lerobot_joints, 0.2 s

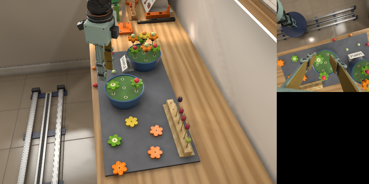R joints -40 32 116 0 31 64, 539 433 989, 0 0 -100, 40 92 0, 62. Torso joints 153. Camera 534 -356 1648, 12 69 -71, 99 -17 1
{"j1.pos": -40.4, "j2.pos": 32.4, "j3.pos": 116.4, "j4.pos": 0.1, "j5.pos": 31.2, "j6.pos": 63.6, "grip.pos": 35, "t1.pos": 153.4}

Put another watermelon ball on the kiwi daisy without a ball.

{"j1.pos": -44.4, "j2.pos": 34.4, "j3.pos": 115.8, "j4.pos": 0.5, "j5.pos": 29.7, "j6.pos": 58.4, "grip.pos": 20, "t1.pos": 153.3}
